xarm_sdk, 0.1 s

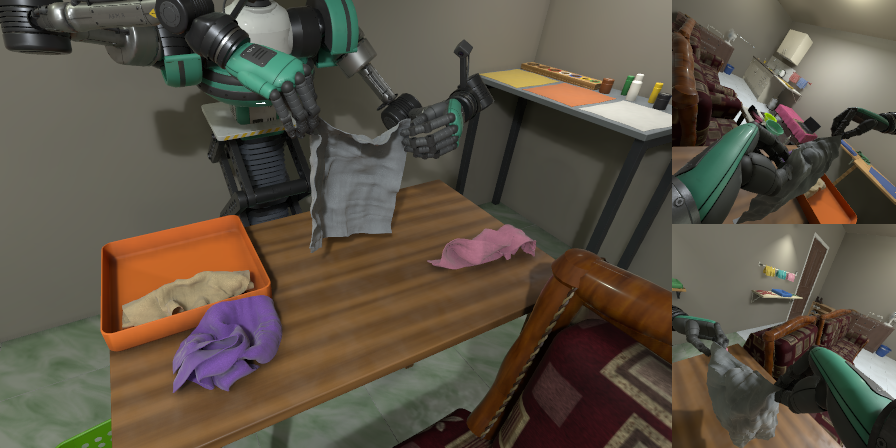R 587 -94 320, 3 43 -90, 89 41 22, 0, tips 13 40 125, 22 51 126, 3 51 126, -12 47 122, -27 49 109. L 567 106 259, -22 -94 -27, -96 25 -8, 0, tips 16 -43 122, 21 -56 124, 4 -58 124, -12 -55 122, -28 -57 109. Base. Camera 1140 -333 541, -73 38 -56, 46 89 1
right.set_servo_cartesian([586.8, -93.6, 320.5, 166.5, -21.6, 119.6])
right.set_gripper_position(0)
right.move_thumb(13.3, 39.8, 125.3)
right.move_index(21.7, 51.0, 125.9)
right.move_middle(3.1, 50.6, 126.1)
right.move_ring(-12.3, 46.8, 122.0)
right.move_little(-27.2, 48.9, 109.2)
left.set_servo_cartesian([567.5, 105.5, 258.8, -163.4, -73.9, -120.6])
left.set_gripper_position(0)
left.move_thumb(15.7, -42.5, 121.5)
left.move_index(20.7, -56.3, 124.2)
left.move_middle(3.8, -58.2, 124.2)
left.move_ring(-12.5, -54.6, 121.7)
left.move_little(-27.7, -57.0, 109.2)
base.move(0.0, 0.0, 0.0)

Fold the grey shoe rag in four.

right.set_servo_cartesian([598.6, -96.6, 311.2, 166.4, -22.4, 112.6])
right.move_thumb(15.9, 56.8, 119.9)
right.move_index(20.4, 41.8, 122.2)
right.move_middle(3.9, 45.6, 123.6)
right.move_ring(-12.3, 47.1, 122.0)
right.move_little(-27.1, 49.7, 109.2)
left.set_servo_cartesian([583.5, 105.5, 263.5, -163.2, -66.4, -115.5])
left.move_thumb(15.8, -45.3, 120.5)
left.move_index(20.5, -53.6, 123.2)
left.move_middle(3.8, -58.0, 124.2)
left.move_ring(-12.5, -54.5, 121.8)
left.move_little(-27.6, -57.0, 109.2)
